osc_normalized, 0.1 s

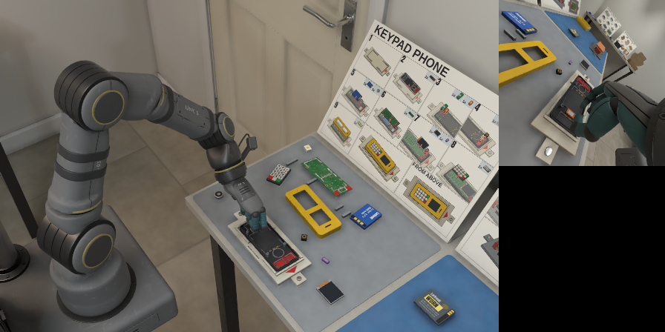R 388 -53 883, 1 -2 -100, -7 -100 2, 6, tips 14 27 90, 15 53 92, 6 37 62. Base. Camera -45 -696 1843, 39 58 -71, 81 -58 -3

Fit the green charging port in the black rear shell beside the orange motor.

[0.036, 0.102, 0.026, 0.006, -0.003, -0.162, 0.48, -0.003, -0.016, 0.003, -0.001, 0.013, 0.000, 0.000, 0.000, 0.000, 0.000, 0.000, 0.000]
